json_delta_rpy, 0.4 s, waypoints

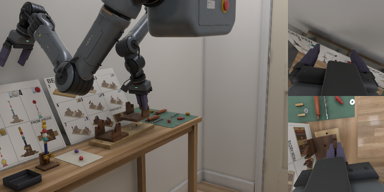R 343 -170 113, 3 -29 -96, -100 -9 0, 10. L 614 292 344, 48 21 -85, 26 -96 -9, 94. Base. Camera -584 1007 464, 61 -77 -20, -79 -61 -2

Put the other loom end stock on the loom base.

{"right": {"position": {"x": -5.5, "y": 9.8, "z": -21.7}, "grip": 0.00}, "left": {"position": {"x": 0.0, "y": -0.3, "z": -0.1}}, "base": {"forward": -0.1, "left": 0.1, "turn_left": 0.0}}
